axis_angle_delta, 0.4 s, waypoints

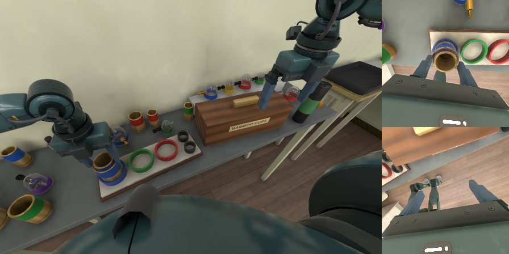R 348 -339 252, 0 0 -100, -2 -100 0, 110. L 384 164 117, 0 0 -100, 1 -100 0, 62. Base. Camera 106 -21 493, 65 -18 -74, -26 -96 0

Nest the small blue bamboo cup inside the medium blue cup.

right position: 0.0 0.0 0.0; rotation: -0.59 -0.11 0.80 0.1
left position: 0.0 0.0 1.9; rotation: 0.23 0.20 -0.95 0.5
base: 0.0 0.0 0.0
